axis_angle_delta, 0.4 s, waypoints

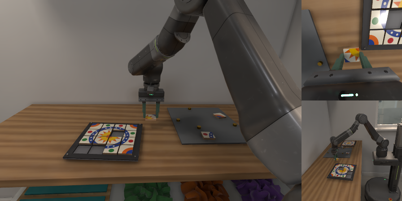R 622 223 63, 0 -1 -100, 2 100 -1, 47. Base. Camera -71 276 387, 94 -7 -34, -6 -100 3

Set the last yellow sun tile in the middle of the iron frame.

position: -6.4 10.4 -0.1; rotation: 0.14 0.20 -0.97 1.8; gripper: 3.8
